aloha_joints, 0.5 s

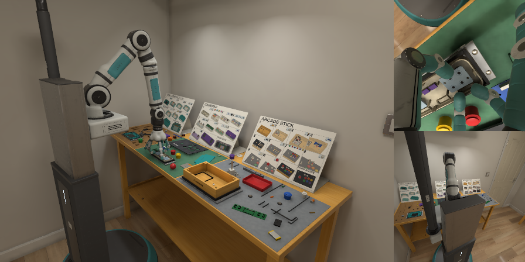R joints 13 36 137 -1 8 -4, 370 -71 875, -3 0 -100, 99 -14 -3, 35, tips 0 -26 133, 102 -33 138, 14 21 133, -14 20 133, -102 -34 138. Torso joints 793. Base. Camera -448 -1167 1465, 69 65 -31, 69 -73 1
[0.225, 0.623, 2.399, -0.012, 0.147, -0.075, 0.22, 0.000, -0.026, 0.133, 0.102, -0.033, 0.138, 0.014, 0.021, 0.133, -0.014, 0.020, 0.133, -0.102, -0.034, 0.138, 0.793, 0.000, 0.000, 0.000]

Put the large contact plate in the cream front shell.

[0.227, 0.605, 2.406, 0.011, 0.157, -0.101, 0.24, 0.000, -0.027, 0.133, 0.102, -0.033, 0.138, 0.015, 0.022, 0.133, -0.015, 0.021, 0.133, -0.102, -0.033, 0.138, 0.793, 0.000, 0.000, 0.000]
